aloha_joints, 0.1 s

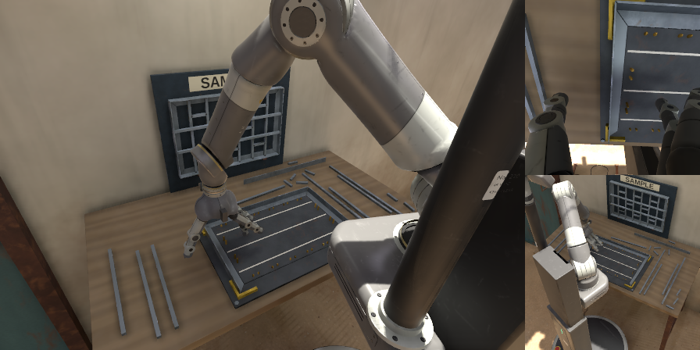R joints -69 40 -19 112 14 37 96, 357 401 75, 0 0 -100, 31 -95 0, 152, tips 0 -90 177, 30 124 157, 0 88 178, -30 124 157. Torso joints 808. Base. Camera -252 412 680, 83 -18 -53, -20 -98 3
[-1.212, 0.695, -0.336, 1.957, 0.248, 0.648, 1.681, 1.00, 0.000, -0.090, 0.177, 0.030, 0.124, 0.157, 0.000, 0.088, 0.178, -0.030, 0.124, 0.157, 0.808, 0.000, 0.000, 0.000]

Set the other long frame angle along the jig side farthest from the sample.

[-1.141, 0.657, -0.312, 1.983, 0.211, 0.643, 1.559, 0.88, 0.000, -0.079, 0.176, 0.030, 0.125, 0.157, 0.000, 0.076, 0.178, -0.030, 0.125, 0.157, 0.808, 0.000, 0.000, 0.000]
